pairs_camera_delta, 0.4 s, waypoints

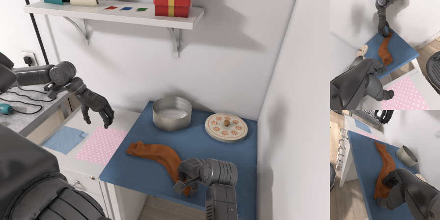R 74 249 777, -3 76 65, -40 -61 69, 44, tips 15 16 124, 21 75 125, 4 75 125, -12 76 121, -27 78 109. L -261 51 897, 0 80 60, -96 -16 21, 61, tips 15 -9 124, 21 -85 125, 4 -84 125, -12 -85 122, -27 -87 109. Base. Camera 681, 0 -80 -60

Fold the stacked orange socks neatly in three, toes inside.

R: position x=-2 y=-1 z=+5 rotation rx=+1.5 ry=-0.3 rz=+0.4 grip=-11 thumb thumb_x=+0 thumb_y=+5 thumb_z=+0 index index_x=+0 index_y=-7 index_z=+0 middle middle_x=+0 middle_y=-6 middle_z=+0 ring ring_x=+0 ring_y=-5 ring_z=+0 little little_x=+0 little_y=-6 little_z=+0 | L: position x=+0 y=+0 z=+0 grip=+1 thumb thumb_x=+0 thumb_y=+0 thumb_z=+0 index index_x=+0 index_y=+0 index_z=+0 middle middle_x=+0 middle_y=+0 middle_z=+0 ring ring_x=+0 ring_y=+0 ring_z=+0 little little_x=+0 little_y=+1 little_z=+0 | base forward=+0 left=+0 turn_left=+0.0
